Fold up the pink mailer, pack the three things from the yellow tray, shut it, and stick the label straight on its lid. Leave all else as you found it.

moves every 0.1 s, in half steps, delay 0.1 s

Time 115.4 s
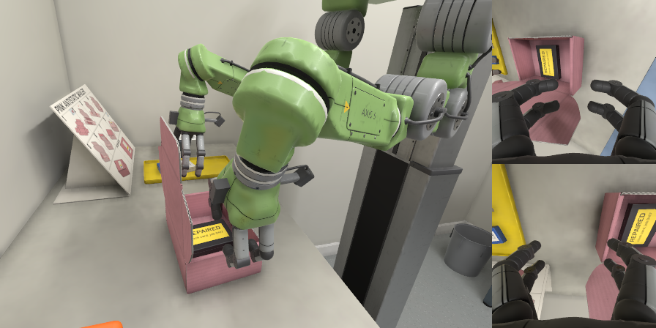C523 R459570415488599493544499410102t518442646i518559646m482559647r482441647e532524457 L496565331483590539536543417043t519530630i518471630m482471631r482529631e565516357

R448498599
R446502597500498500500
R444504597500498500500
R446510597
R446514595502498502500
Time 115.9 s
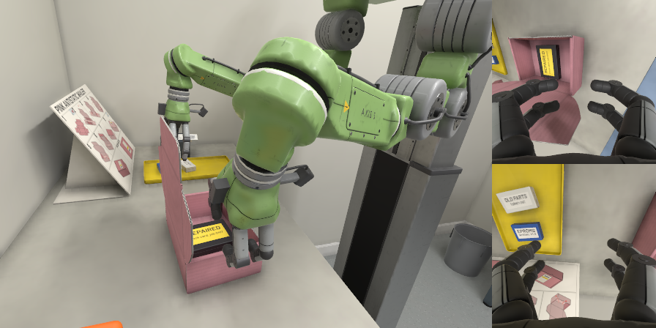C523 R444571440489599493546499411102t518442646i518559646m482559647r482441647e524524465 L496564331483590539536543417043t519530630i518471630m482471631r482529631e565516357

R453522594502496502500
R459528590
R468530579
R476528562500500502500
R488516535
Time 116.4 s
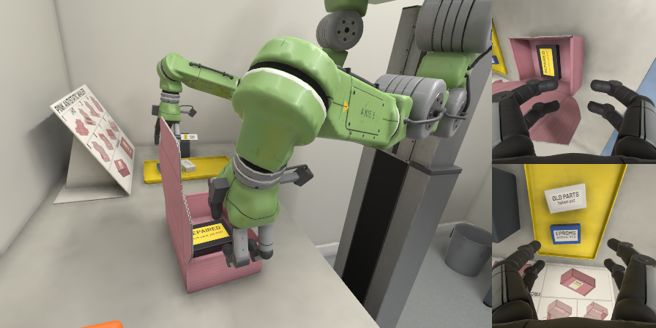C523 R433578461488599493548499412102t518442646i518559646m482559647r482441647e517525473 L496564331483590539536543417043t519530630i518471630m482471631r482529631e565516357

R499506514
hold
hold
hold
R502498500
